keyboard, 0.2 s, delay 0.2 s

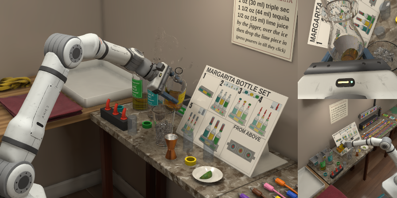R 113 667 1689, 78 61 10, -38 60 -70, 77. Base. Camera 865, 0 38 92, 100 0 0

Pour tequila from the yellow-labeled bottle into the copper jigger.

> d4 r1 s23 i6 e11 j3 x10
